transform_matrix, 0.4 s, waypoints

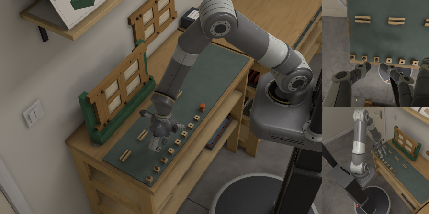R 494 182 123, 7 7 -100, -25 -96 -9, 23, tips 0 -24 175, 30 123 158, 0 22 178, -30 124 157. Base. Camera 113 1133 1505, 24 -62 -75, -95 -31 -5
matrix: 0.965 -0.252 0.069 0.494 -0.257 -0.964 0.070 0.182 0.049 -0.086 -0.995 0.123; gripper: 0.023; thumb: 0.000 -0.024 0.175; index: 0.030 0.123 0.158; middle: 0.000 0.022 0.178; ring: -0.030 0.124 0.157
base: 0.000 0.000 0.000

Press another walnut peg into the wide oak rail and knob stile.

matrix: 0.955 -0.271 -0.122 0.485 -0.267 -0.963 0.043 0.186 -0.129 -0.009 -0.992 0.079; index: 0.030 0.125 0.157; ring: -0.030 0.124 0.158
